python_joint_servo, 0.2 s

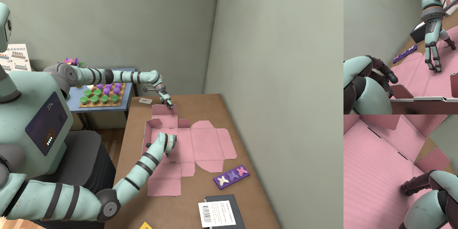R joints 52 8 -44 71 67 -69 2, 500 93 13, 3 2 -100, 39 92 3, 81, tips 13 -10 102, 18 89 104, 3 90 105. L joints 24 59 -16 89 127 -65 -31, 494 294 99, 7 -39 -92, -60 72 -36, 31, tips 11 -9 91, 13 -69 91, 5 -37 63. Torso joints 272. Base. Camera 477 -419 725, 4 73 -68, 100 -7 -1
right.servo_j([0.906, 0.139, -0.768, 1.232, 1.170, -1.208, 0.032])
right.gripper.move(0.081)
right.move_thumb(0.013, -0.010, 0.102)
right.move_index(0.018, 0.089, 0.104)
right.move_middle(0.003, 0.090, 0.105)
left.servo_j([0.411, 1.025, -0.278, 1.548, 2.221, -1.140, -0.542])
left.gripper.move(0.031)
left.move_thumb(0.011, -0.009, 0.091)
left.move_index(0.013, -0.069, 0.091)
left.move_middle(0.005, -0.037, 0.063)
torso.move(0.272)
base.move(0.000, 0.000, 0.000)

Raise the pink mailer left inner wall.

right.servo_j([0.890, 0.130, -0.773, 1.193, 1.158, -1.168, -0.004])
right.gripper.move(0.072)
right.move_thumb(0.017, -0.005, 0.103)
right.move_middle(0.003, 0.086, 0.107)
left.servo_j([0.456, 1.033, -0.315, 1.612, 2.179, -1.132, -0.481])
left.gripper.move(0.030)
left.move_thumb(0.013, -0.010, 0.091)
left.move_index(0.013, -0.068, 0.092)
torso.move(0.271)
